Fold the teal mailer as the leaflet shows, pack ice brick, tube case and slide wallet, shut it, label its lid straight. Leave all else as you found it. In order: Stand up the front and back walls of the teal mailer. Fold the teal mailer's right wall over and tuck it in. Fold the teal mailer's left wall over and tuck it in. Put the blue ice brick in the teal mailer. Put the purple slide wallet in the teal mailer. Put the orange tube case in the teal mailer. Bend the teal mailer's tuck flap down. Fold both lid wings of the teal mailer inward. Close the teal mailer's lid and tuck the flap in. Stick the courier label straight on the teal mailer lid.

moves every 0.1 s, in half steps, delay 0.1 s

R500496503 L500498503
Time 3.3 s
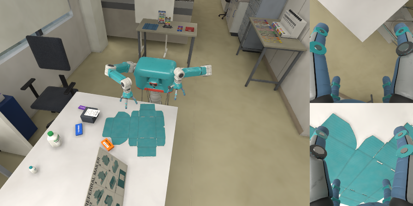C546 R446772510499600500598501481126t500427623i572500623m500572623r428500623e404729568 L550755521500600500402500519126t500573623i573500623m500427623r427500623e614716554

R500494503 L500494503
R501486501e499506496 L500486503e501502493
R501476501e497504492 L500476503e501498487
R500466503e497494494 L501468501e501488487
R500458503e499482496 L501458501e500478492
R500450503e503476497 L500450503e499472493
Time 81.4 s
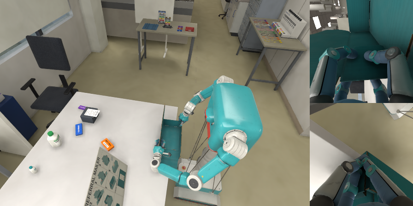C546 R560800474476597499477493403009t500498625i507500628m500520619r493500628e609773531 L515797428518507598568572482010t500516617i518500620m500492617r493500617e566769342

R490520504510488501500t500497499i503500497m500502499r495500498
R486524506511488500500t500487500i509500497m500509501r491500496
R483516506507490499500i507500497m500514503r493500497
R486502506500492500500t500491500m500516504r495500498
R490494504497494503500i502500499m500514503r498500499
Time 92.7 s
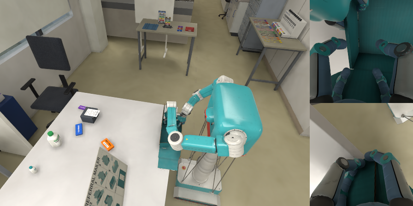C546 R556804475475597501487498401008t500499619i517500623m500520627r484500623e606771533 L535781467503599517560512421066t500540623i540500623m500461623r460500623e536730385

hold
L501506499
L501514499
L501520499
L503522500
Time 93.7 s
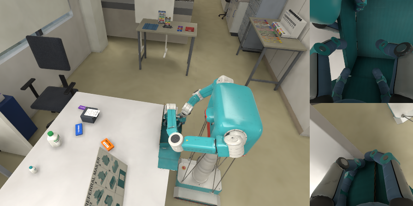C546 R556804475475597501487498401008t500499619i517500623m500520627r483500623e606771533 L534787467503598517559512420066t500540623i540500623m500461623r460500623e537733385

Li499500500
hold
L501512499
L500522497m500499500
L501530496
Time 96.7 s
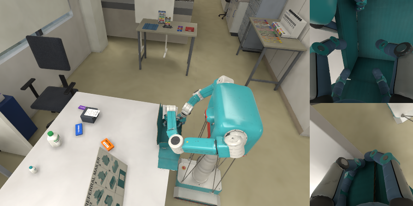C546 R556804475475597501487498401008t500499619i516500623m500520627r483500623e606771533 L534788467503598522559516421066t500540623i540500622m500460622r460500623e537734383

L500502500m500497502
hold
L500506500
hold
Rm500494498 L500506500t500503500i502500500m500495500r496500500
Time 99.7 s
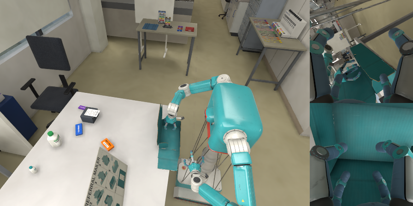C546 R534784455497600502425499434066t500460623i540500623m500540624r460500623e568742518 L573790385513536592534586462114t500564623i564500623m500437623r437500624e612740289

R493566493 L507504499
R499576499
R500574500
R501558501
R500540500
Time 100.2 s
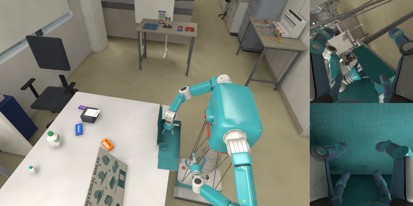C546 R532803453499600501420500440066t500460623i540500623m500540624r460500623e570747514 L575792385514534593529588463114t500564623i564500623m500437623r437500624e615742290

R500524500
R501516501
R501518501m500501500 L500498500
Rr501500500
hold
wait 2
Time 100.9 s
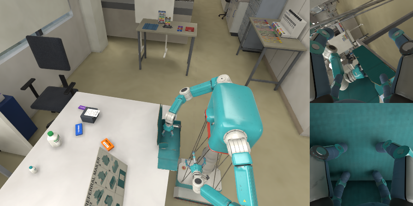C546 R532806453499600501420500439065t500460623i540500622m500539623r460500623e571749513 L576792385514534593529588463114t500564623i564500623m500437623r437500624e615742290

Rm500502500
Ri500500502m500502501r502500501 L496498499
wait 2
L497500500
hold
R501516501m500503501
R503510500
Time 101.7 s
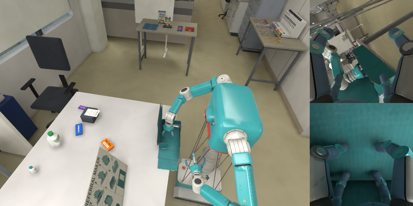C546 R532806453499600500420500439065t500460623i540500623m500539623r460500623e571749513 L575793385514534593529588463114t500564623i564500623m500437623r437500624e614742290

R508502497r503500501
R521496485
R535494470r503500500 L501496499
R544494465500500500500r501500500 L504496493500504500500
R545494466500504500500m500499499r499500499 L506498486500508500500
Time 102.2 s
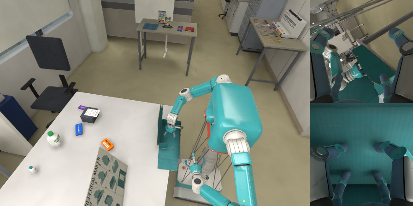C546 R537805448499600501420500440068t500460623i539500624m500542624r462500624e571750512 L575792385514534593529588463114t500564623i564500623m500437623r437500624e614742290

R540496475500510500500i501500499m500498499 L504498484500508500500
R533496485500512500500i500500499 L503498486500506500500
R528496492500512500500r499500500 L503498492500504500500
R524498493500512500500
hold
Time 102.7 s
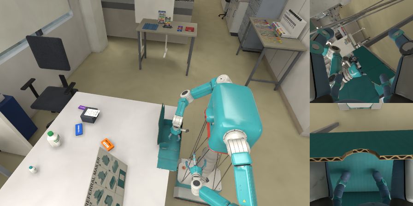C546 R546805443499600501415500447066t500460623i539500623m500540623r461500623e573754510 L576792381519534592527588461114t500564623i564500623m500437623r437500624e614740289

R503498500
R490498510500498500500
R476498521500496500500
R460498531500494500500
R453500535500494500500
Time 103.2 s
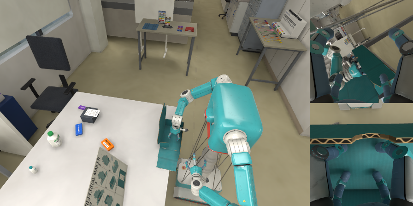C546 R544805445499600501415500448066t500460623i539500623m500540623r461500623e574754511 L576792381519534592527588461114t500564623i564500623m500437623r437500624e614740289

R462504530500494500500
R479510518
R490512507
R496516504501500501500
hold
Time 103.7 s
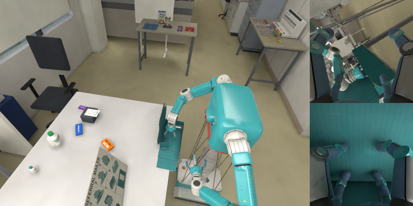C546 R537806451499600500417500444066t500460623i541500623m500539623r462500623e572751513 L577792381519534592527588461114t500564623i564500623m500437623r437500624e614740289

Rr498500501
hold
Ri498500501m500501501
Ri497500501 L496498504
Rr497500501 L483498514500502500500
L472500528500504500500
Rt500501500 L474500548
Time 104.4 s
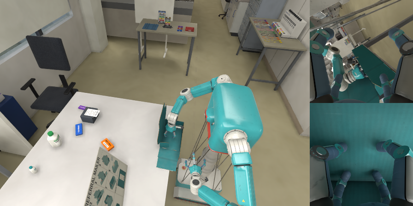C546 R537806451499600500417499444066t500460623i541500623m500539623r461500623e572751513 L575792383520534592527588461114t500564623i564500623m500437623r437500624e612742290

L481498564501502499500
Ri496500501m500502501r497500501 L469496556
Rr497500501 L450498538
Ri496500500 L438500528
Rm500503500 L435500528
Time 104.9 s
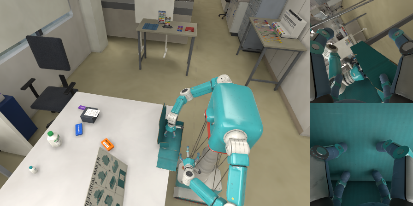C546 R536806451499600500418499443065t500460623i541500623m500539623r460500623e572751513 L565793396522533592527588462114t500564623i564500623m500437623r437500624e601751296

Ri495500500 L442498538499502499500
L453496549499506499500r496500499
L473496561497512497500
L494496565497518494500r495500499
L521494558497522492500r496500499
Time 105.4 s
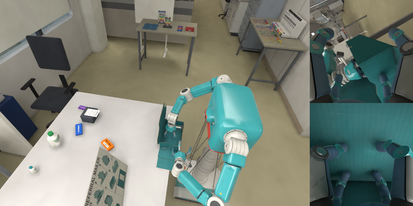C546 R536806451499600500418499443066t500460623i541500623m500540623r460500623e572751513 L554792409528534590526587459114t500564623i564500623m500437623r437500623e586758306

L539494545497524492500e460506531
Ri494500500r499500501 L548494526496524493500r499500499
L542494509496520493500
Lr502500500
Ri494500501 L496498496500500500500r503500501
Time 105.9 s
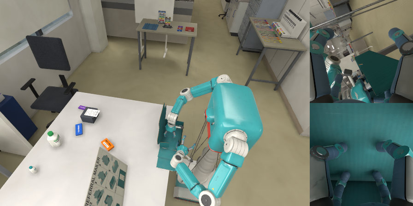C546 R536806451499600500418499443066t500460623i541500623m500540623r460500623e572751513 L565791417547534581523584451114t500564623i564500623m500437623r433500622e577760313

L465502484503488506500r504500501
Ri493500501 L439504470504478507500r504500501
L439504445506472509500r504500501
L452502423503472508500r502500501
Ri493500500 L466500409501476501500r500500501
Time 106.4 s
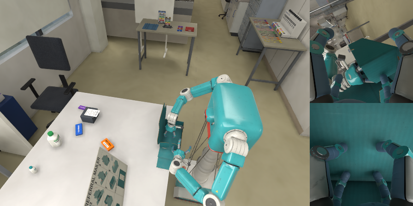C546 R536806451499600500418499443067t500461623i541500623m500541623r459500623e572751513 L553792408531534589526587458114t500564623i564500623m500437623r437500623e581758309

Rm500499500r500500502 L476494408500480492500
L485488414496482479500
L489482421493486470500e517452460
Ri493500500m500499500r500500501 L492482424493488465500
L493482425493488465500
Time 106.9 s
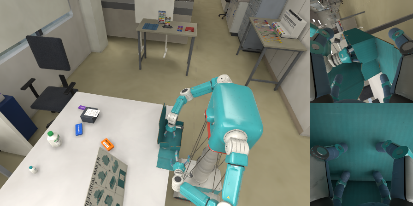C546 R536806451499600500417499444067t500461623i540500623m500541623r460500624e572751513 L548789385521533592545580460114t500564623i564500623m500437623r436500624e592748297

L493484436494490469500
L493488450496492476500
Rr501500501 L494492475
L497496492
L497498500500500500500
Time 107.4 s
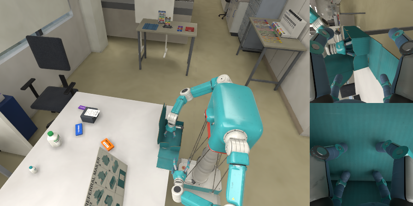C546 R536806451499600500417499444066t500461623i540500623m500540623r460500623e572751513 L547787372521532592564567462114t500564623i564500623m500437623r436500624e594740291

hold
L499502499t500505500i504500500m500495500r495500500
Rr501500500 L499518482t500506500i506500500m500493500r494500500
L497536463501500499500
Ri492500499 L495558452
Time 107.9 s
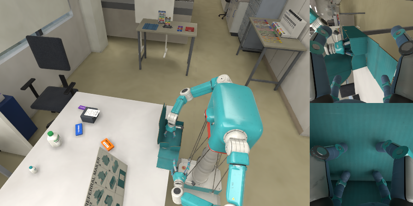C546 R536806451499600500417499444066t500461623i540500623m500540623r460500623e572751513 L547789369521532592564567462124t500569623i569500623m500431623r431500624e595741291

L495578452503500500500e496536521
Rr502500501 L496592465e489546531
Rt500499500 L496598482e483554540
Ri498500500 L497600494
Ri500500501 L500594503
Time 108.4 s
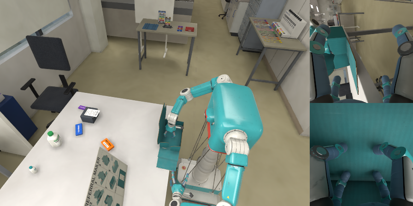C546 R536806451499600501417499444066t500461623i534500622m500540623r460500623e572751513 L547812360522530593564567463126t500570623i570500623m500430623r430500624e593751298

Ri501500501 L503570520
Ri502500501 L505542537
Ri503500501 L510510550
Ri504500501m500499500 L510480550499498501500
Ri505500501 L508452537497498503500e519476470
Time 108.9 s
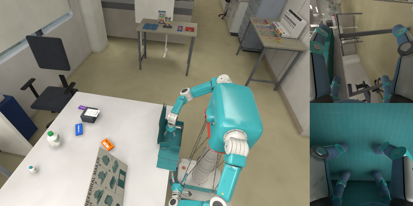C546 R536806451499600501417499444066t500460623i535500622m500540623r461500623e572751513 L549825368522530593564567463126t500570623i570500623m500430623r430500624e591761308

L504434524496498507500
Ri506500502 L503428523494496511500
Ri507500502 L504428527493494518500
Rm500500501 L504434530490494524500
Ri508500502r499500501 L501442533489492528500
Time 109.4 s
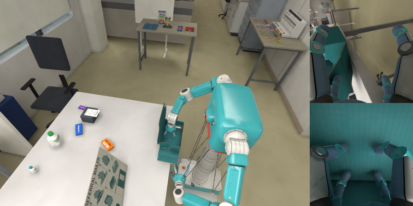C546 R536806451499600501417499444066t500460623i536500622m500540623r462500623e572751513 L550810375515537592559571462126t500570623i570500623m500430623r430500624e597753298

Ri509500502 L497452534489490531500
L494462534487490532500e503468480
Ri510500502r498500501 L489472531486492534500
Ri511500502 L483478528486490534500m500498499
L481482527487490532500m500497499
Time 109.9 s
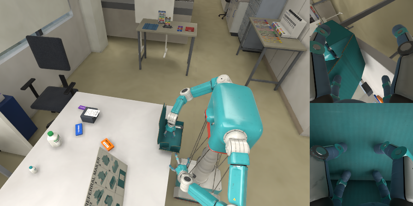C546 R536806451499600501417499444066t500460623i537500623m500539623r462500623e572751513 L547798384493551586538581455125t500570623i570500623m500431624r430500624e599743292

Ri512500501r497500500 L483484528489490531500
L490484538494494528500
Ri513500501 L494484551501500524500m500497499
R503516503t500501501r497500501 L500490562507502516500
Rr497500501 L507492569510504510500
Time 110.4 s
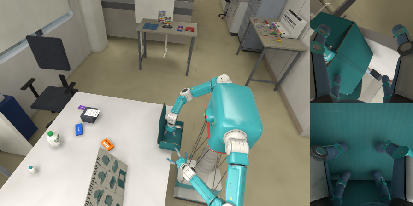C546 R536806451499600500417499444066t500460623i540500623m500539623r461500623e572751513 L544794394475551583519586453126t500570623i570500623m500430623r430500624e595743292

Rr496500501 L514496565506500500500m500498499
Ri508500501m500502500 L515498555497492492500
Ri507500501 L517500543487482487500
Ri506500501 L515500530480478486500
Rt500502500 L514500520482478487500m500501500
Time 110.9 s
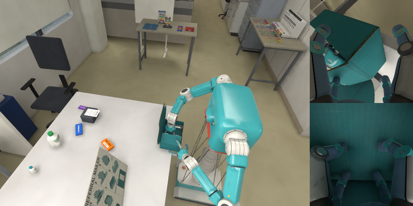C546 R536806451499600501417500444066t500460624i543500623m500539623r461500623e572751513 L548794409471553580526584453126t500570623i570500623m500428622r430500624e601761304

Ri505500502 L510500513484482490500
Ri504500502r495500501 L506500509489490494500m500501501
hold
Rt500502499i503500501 Lm500501501
Rm500499500
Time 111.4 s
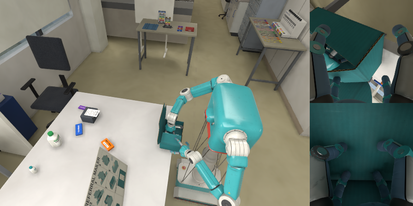C546 R536806451499600500417500444067t500460624i543500623m500540623r461500623e572751513 L550794411466561571536578450126t500570623i570500623m500429623r430500624e608770314

Ri502500501 Lt500495500i496500500r503500500
Rt500499500 Lt500492501i485500503r513500503
Ri501500501 Lt500491502i481500504r519500504
Lt500491501i481500503r519500503
Ri501500501 Lt500492500i481500501r519500501
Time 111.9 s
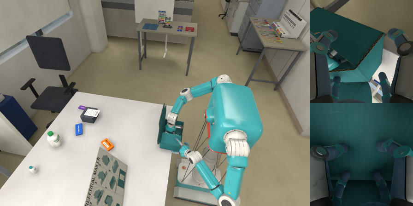C546 R536806451499600500417499444066t500461623i542500623m500540623r460500623e572751513 L550794411466561571536578450119t500561625i556500626m500429623r444500627e608770314

Ri500500501 Li481500500r519500500
Lt500494499i482500499r518500499
Ri499500501 Lt500493499i483500498r518500498
Lt500494499i484500498r517500497
Li486500497r512500496
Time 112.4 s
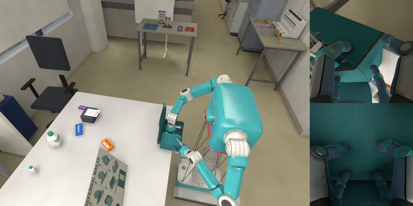C546 R536806451499600500417499444066t500461623i542500623m500540623r460500623e572751513 L550794411466561571536578450108t500550624i530500626m500429623r470500626e608770314

Ri498500502 Li486500497r507500498
Li484500495r505500498
L497502500i483500494r507500498
Ri498500501 L497502500497502497500t500496500i493500497m500505500r502500499
L496504501490502496500t500495500m500506500
Ri498500501 L496504501482502493500t500495500r502500499
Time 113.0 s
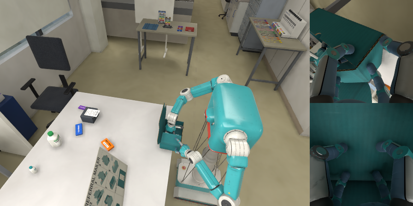C546 R536806451499600500417499444066t500461623i541500624m500540623r459500623e572751513 L550794411467563571538577449103t500546623i526500625m500429622r477500624e608770314

Rr498500501 L497506503472504489500t500495500i494500498m500508501
L496510504463504486500t500495500i495500499m500509502
Ri497500501 L494510503459502487500t500495500i496500499m500509502
L494512503459502487500t500495500m500509502r501500500
Ri497500500r499500501 L494512503459502490500t500495500m500509502
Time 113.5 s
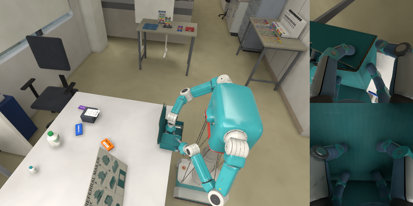C546 R536806451499600500417499444066t500461623i541500624m500540623r459500623e572751513 L550795411475582552543557430092t500539623i524500624m500433622r477500623e595773321

L496514501459500493500t500495500i497500499m500508501
L496514501459498496500t500494500m500502501
L496516501459498498500t500494500
Ri496500501r499500501 L497520500460496500500t500494500
L497522500465496501500t500494499
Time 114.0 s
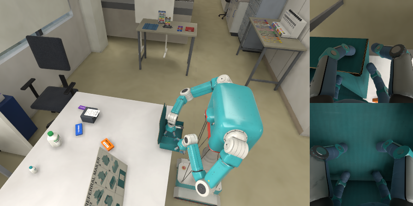C546 R536806451499600500417499444066t500461623i541500623m500540623r459500623e572751513 L550797412477595522545530416082t500530623i523500624m500435622r478500624e579774334

Rr500500501 L497516500477498500500t500494499
Ri495500501 L497508497489500500500t500495500
Lt500496501
Lt500496501
Ri494500500 Lt500495500
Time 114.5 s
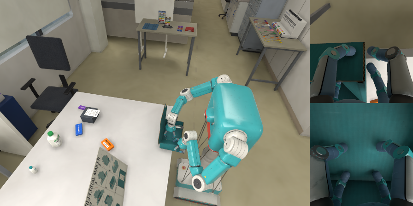C546 R536806451499600500417499444066t500461623i541500623m500540623r459500623e572751513 L550799412476597509546520414074t500523623i523500624m500435623r478500624e575775341

Rr500500501 Lt500494500
Lt500494500
Rr501500501 Lt500494500
L497504497t500498499m500503501r502500499
Ri493500500 Lt500488493i481500491m500523502r518500491
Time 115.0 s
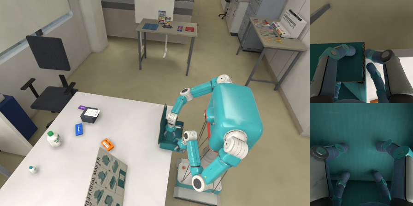C546 R536806451499600500417499444066t500461623i541500623m500540623r459500623e572751513 L550799412476597509546519414067t500516624i523500624m500435623r478500624e575775341

Lt500478485i467500479m500543498r532500480
Lt500472478i459500467m500555490r536500471
Rr502500501 Lt500476481m500541491r530500476
Lt500483486i469500475m500529491r524500480
Rr507500500 Lt500485488i475500480r523500481
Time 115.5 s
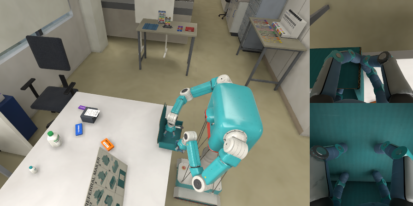C546 R536806451498600501417499444065t500461623i536500623m500540623r455500624e572751513 L550800411477597508546518413027t500503616i506500616m500463624r493500616e575775340

Ri498500501r508500500 Li478500482
Ri499500501r509500500 L497496503500502500500
Ri500500501r510500500 L499496501499510501500
Rt500499500i501500501r511500499 L499498499499522504500
Rm500501500r512500499 L500498497497530506500
Ri502500501r512500499 L500498494496534504500
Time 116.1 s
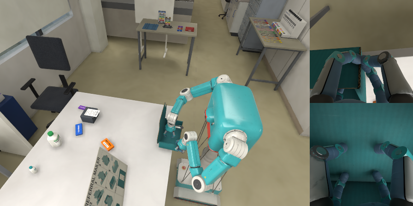C546 R536806451498600501417499444066t500461623i537500623m500539623r456500623e572751513 L550800411476597509540519410025t500504617i506500617m500465624r493500617e574774339

Ri502500502r509500500 L500500492494534503500
Rt500499501i503500502 L499500490493534501500
Ri504500502 L497500489492534503500t500479486i472500478m500527487r530500477
Rr505500500 L496500487490534501500
Ri505500502r504500500 L494500486489534503500
